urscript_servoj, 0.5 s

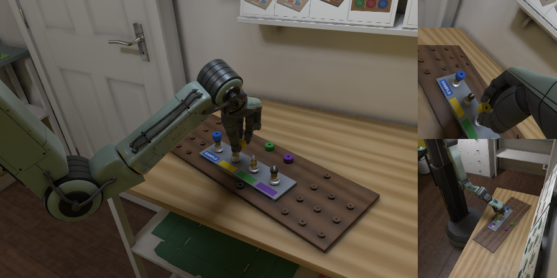R joints 13 12 106 25 -89 -38, 606 -18 926, 1 0 -100, 86 52 0, 19, tips 20 38 148, 30 77 150, 8 76 149, -13 51 67. Torso joints 706. Base. Camera 142 -632 1473, 43 70 -57, 80 -58 -12
servoj([0.2233, 0.2054, 1.8475, 0.4280, -1.5515, -0.6661])
rq_move(214)
set_thumb([0.020, 0.038, 0.148])
set_index([0.030, 0.077, 0.150])
set_middle([0.008, 0.076, 0.149])
set_ring([-0.013, 0.051, 0.067])
set_torso([0.706])
set_base([0.000, 0.000, 0.0000])

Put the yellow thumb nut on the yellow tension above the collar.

servoj([0.2162, 0.4035, 1.5507, 0.6594, -1.8013, -1.2264])
rq_move(247)
set_thumb([0.020, 0.054, 0.143])
set_index([0.030, 0.069, 0.148])
set_middle([0.008, 0.068, 0.147])
